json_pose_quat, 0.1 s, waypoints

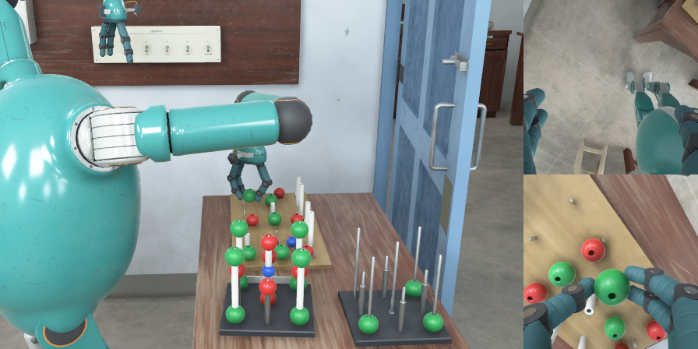R 438 -93 72, 1 0 -100, -37 93 0, 28, tips 0 -23 145, 12 22 146, -12 22 146. L 294 327 389, 0 0 -100, 0 -100 0, 126, tips 0 75 145, 12 -74 147, -12 -74 147. Base. Camera -439 -1275 657, 58 74 -34, 79 -61 1
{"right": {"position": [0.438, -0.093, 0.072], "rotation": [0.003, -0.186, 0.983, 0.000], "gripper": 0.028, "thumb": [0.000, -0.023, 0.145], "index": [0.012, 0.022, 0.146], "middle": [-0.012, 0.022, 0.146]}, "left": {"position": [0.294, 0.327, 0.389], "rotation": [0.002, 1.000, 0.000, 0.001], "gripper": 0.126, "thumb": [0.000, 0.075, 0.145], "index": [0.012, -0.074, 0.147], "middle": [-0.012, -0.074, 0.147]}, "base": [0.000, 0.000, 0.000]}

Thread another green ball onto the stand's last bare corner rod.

{"right": {"position": [0.431, -0.143, 0.094], "rotation": [-0.001, -0.185, 0.983, -0.002], "gripper": 0.013, "thumb": [0.000, -0.015, 0.143], "index": [0.012, 0.017, 0.144], "middle": [-0.012, 0.015, 0.144]}, "left": {"position": [0.294, 0.326, 0.390], "rotation": [0.001, 1.000, 0.000, 0.001]}}
